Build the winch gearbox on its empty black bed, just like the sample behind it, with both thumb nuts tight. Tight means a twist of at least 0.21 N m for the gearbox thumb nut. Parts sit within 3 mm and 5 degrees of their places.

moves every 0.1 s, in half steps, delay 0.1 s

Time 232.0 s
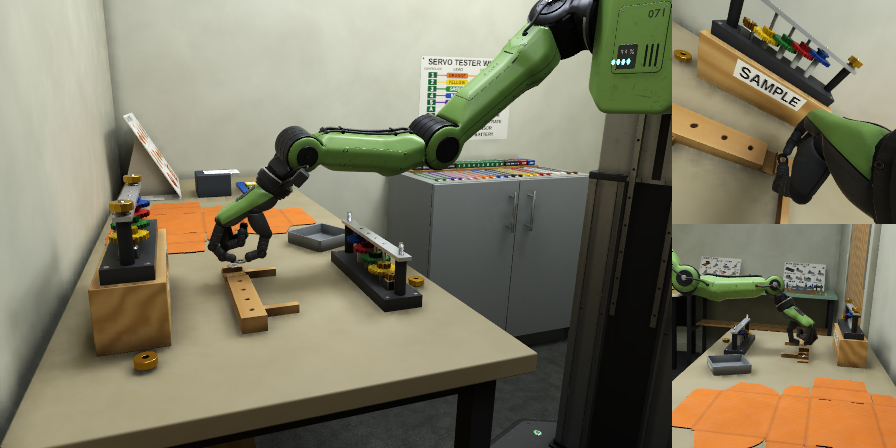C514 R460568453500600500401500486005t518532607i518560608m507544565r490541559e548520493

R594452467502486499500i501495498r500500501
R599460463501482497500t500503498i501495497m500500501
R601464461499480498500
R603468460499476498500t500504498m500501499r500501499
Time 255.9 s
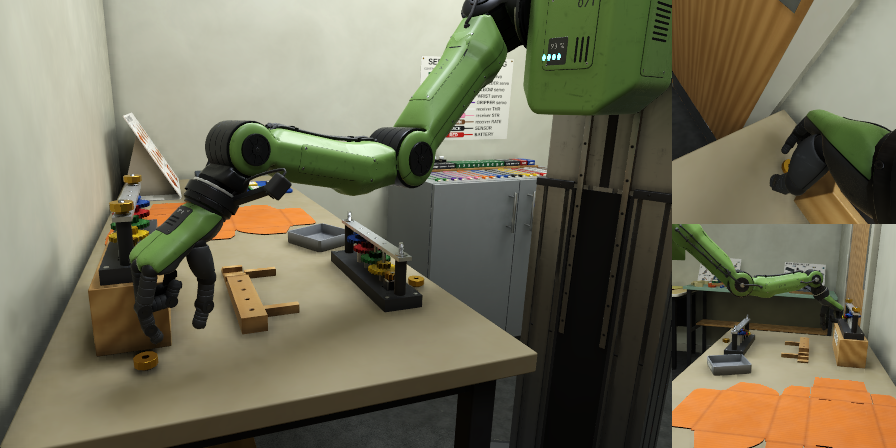C514 R452565381501600501425501434021t515521624i515573625m507543574r490540566e524521446

R467504520
hold
hold
hold
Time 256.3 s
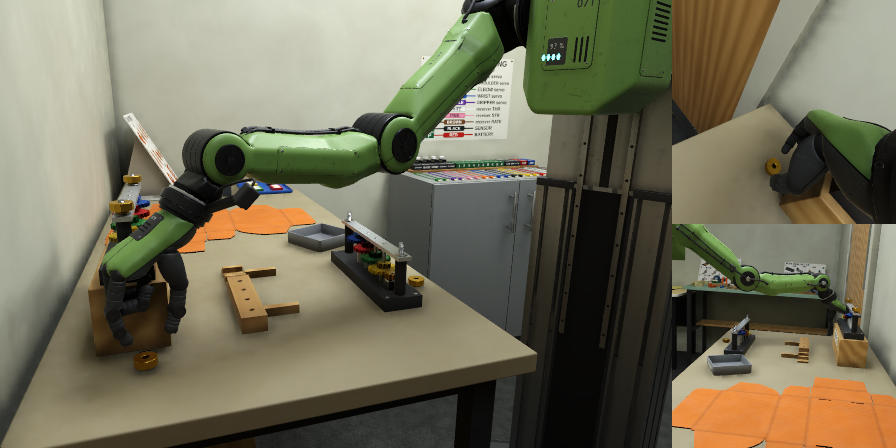C514 R445567384500600500421500439021t515521624i515573625m507543574r490540566e519517447

R495518498
R489536493
R492542494
R497536497
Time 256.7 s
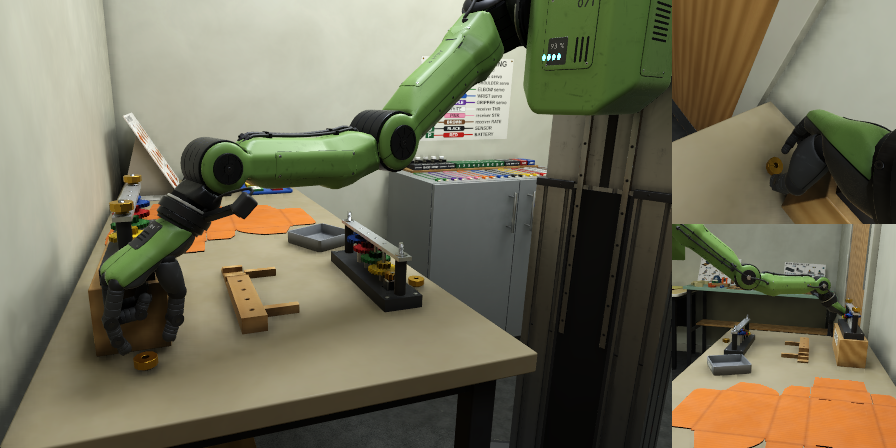C514 R444571383500600500421500439021t515521624i515573625m507543574r490540566e518515446

R500522500
R500506500
hold
hold
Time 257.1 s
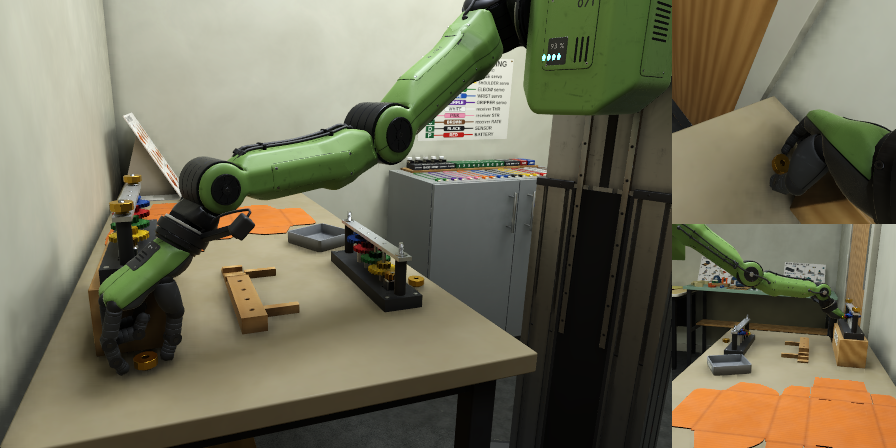C514 R443575383500600500421500439021t515521624i515573625m507543574r490540566e517513445

Rt500505500i500496500
hold
Rt500505500i500496500
Rt500504500i500495500
Rt500504500
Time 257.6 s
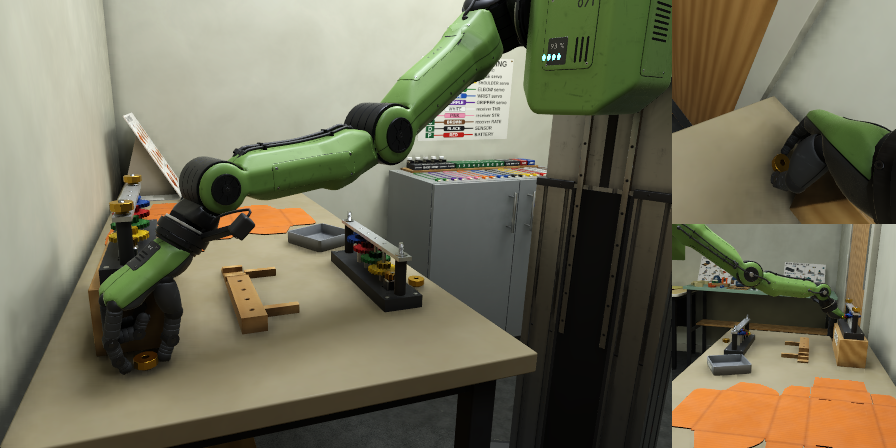C514 R443575383500600500421500439016t515526624i516569625m507543574r490540566e517513445

Rt500504500i500495500
Rt500502499i500497499
Rt501507498i501492498m500500498r500500499
Rt501513496i502487496m500500497r500500497
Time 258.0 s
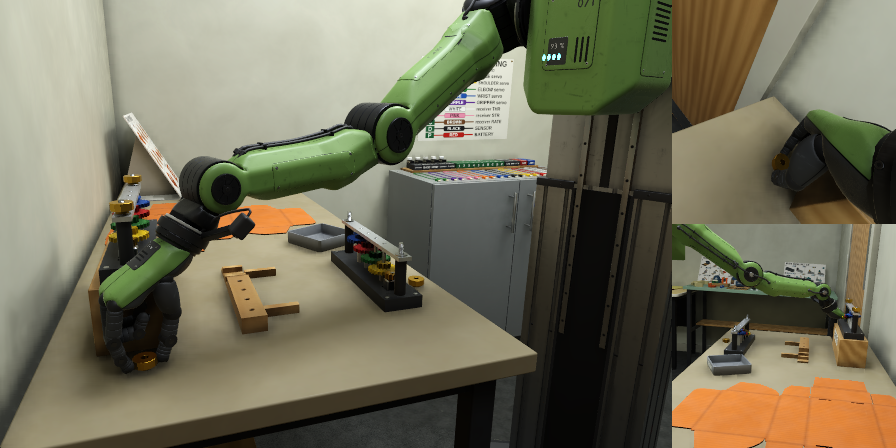C514 R443575383500600500421500439012t515528625i515567626m507543574r490540566e517513445

Rt501514496i502486496m500500497
Rm500500497r500500497
Rm500500497r500500497
Rm500500497
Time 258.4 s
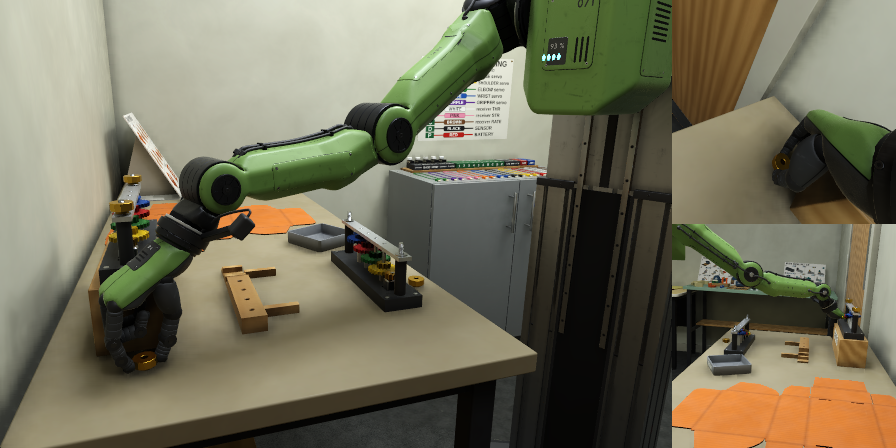C514 R443575383500600500421500439010t515529624i516566625m507543571r490540563e517513445

Rm500500497r500500497
hold
R507490495m500500497r500501497
R519474489500496500500
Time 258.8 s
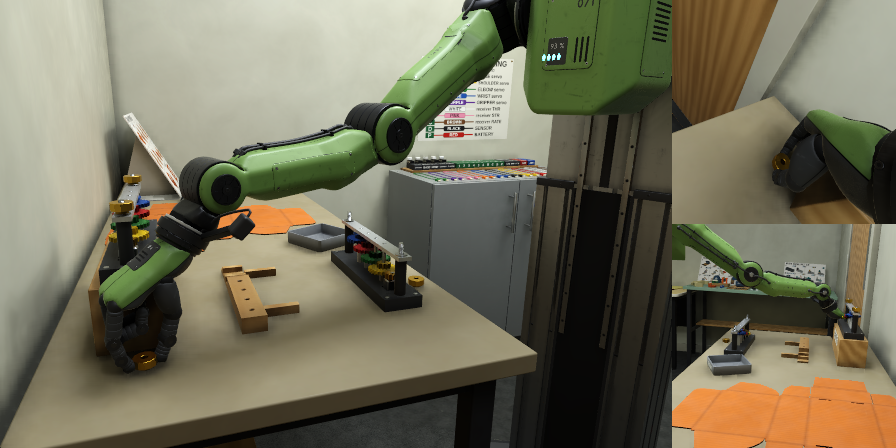C514 R443575383500600500421500439010t515529624i516566625m507543567r490541559e517513445

R539460491500492500500
R559456500500490500500m500501498r500501499
R573458515500490500500
R581462531500492500500
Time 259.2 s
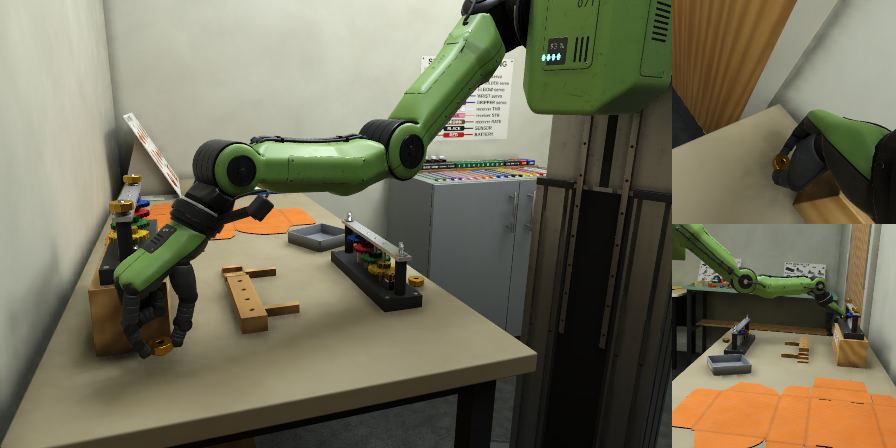C514 R451569382500600500424500435010t515529624i516566625m507544564r490542557e523521447

R584468547500494500500
R584472560
R583476567
R576480573
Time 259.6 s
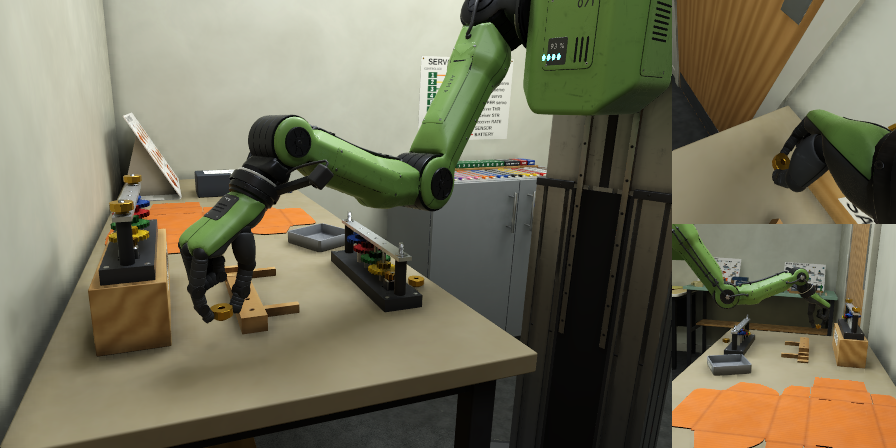C514 R468561391499600499427499432011t515529624i516566625m507544563r490542556e537535455

R570484579501504497500
R563488584501508497500
R556490588501512497500
R543490593502518499500
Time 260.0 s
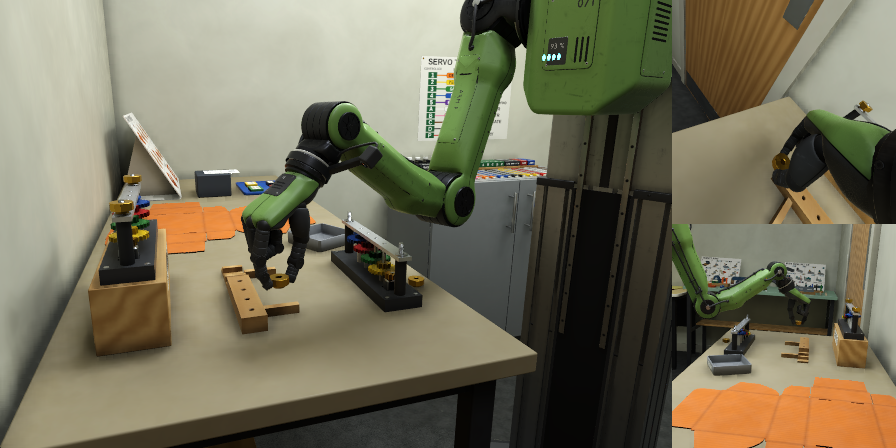C514 R483558407499600499425499434011t515529624i516566625m507544563r490542556e549544467

R526492593502524499500
R504496577501526497500
R488498557502524499500t503513497m500501499r500501499
R487500530500514500500
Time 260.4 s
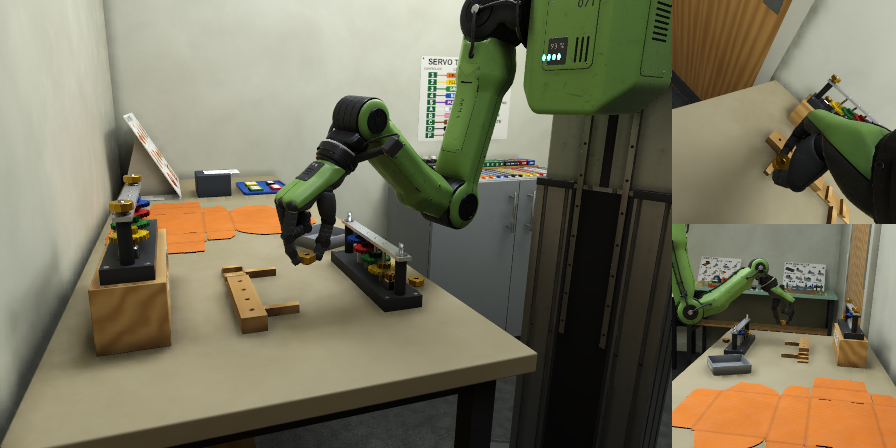C514 R489556426500600500415500447011t515529624i516566625m507544563r490542556e553548482

R493500511500506500500
hold
hold
B500500501
